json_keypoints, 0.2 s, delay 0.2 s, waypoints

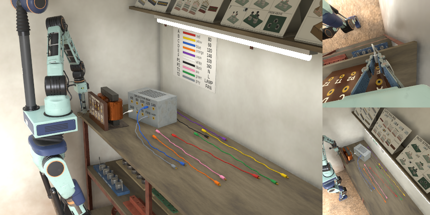R 281 372 70, 9 -1 -100, 1 100 -1, 12. Base. Camera -508 -2234 966, 43 85 -31, 89 -46 -1
{"arm": {"points": [270.8, 373.3, 189.2, 280.8, 355.9, 69.8, 281.3, 388.3, 69.5]}, "base": [0.0, 0.0, 0.000]}

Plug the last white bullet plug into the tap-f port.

{"arm": {"points": [273.9, 373.0, 187.2, 284.0, 361.5, 67.8, 284.4, 381.8, 67.6]}, "base": [0.4, -0.7, 0.000]}
